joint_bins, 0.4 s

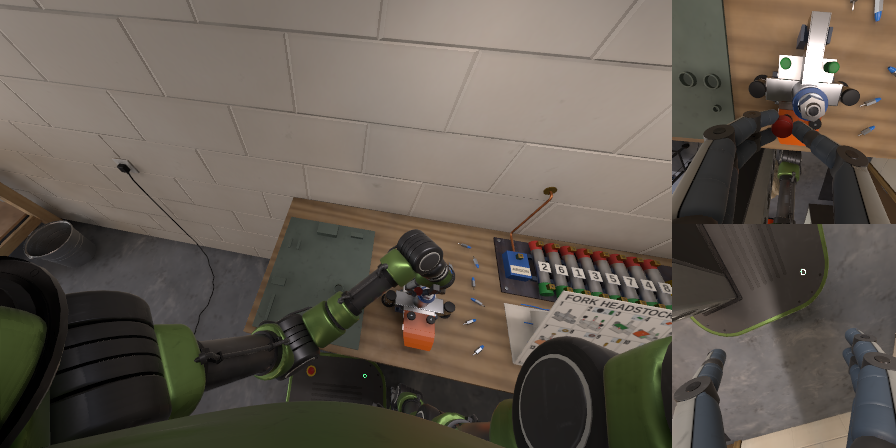R joints 21 -15 32 -3 -51 -1, 32 -207 538, 8 -3 -100, 95 -29 9, 126, tips 0 -75 146, 12 74 147, -12 74 147. L joints -53 16 98 26 -85 140, 351 -217 1005, 0 3 -100, -13 -99 -3, 13, tips 0 16 145, 12 -14 146, -12 -14 147. Torso joints 735. Base. Camera 101 4 1726, 53 5 -84, 8 -100 0

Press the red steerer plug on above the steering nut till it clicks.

128 128 128 128 128 128 255 128 128 128 128 128 128 128 128 128 124 135 112 124 138 129 0 128 128 128 128 128 127 128 128 128 128 128 128 128
